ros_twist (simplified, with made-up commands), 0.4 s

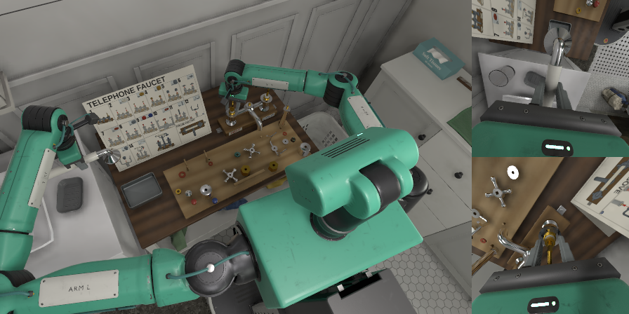R 684 -65 137, 0 0 -100, 57 82 0, 33. L 506 498 343, 0 0 -100, -99 -13 0, 23. Base. Camera -6 270 1141, 41 -23 -88, -38 -92 7

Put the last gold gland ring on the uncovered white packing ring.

right_twist: {linear: {x: -0.003, y: 0.002, z: 0.145}, angular: {x: 0.00, y: 0.00, z: 0.00}}
right_gripper: {position: 0.033}
left_twist: {linear: {x: 0.000, y: 0.000, z: 0.000}, angular: {x: 0.00, y: 0.00, z: 0.00}}
left_gripper: {position: 0.000}
cmd_vel: {linear: {x: 0.000, y: 0.000}, angular: {z: 0.000}}
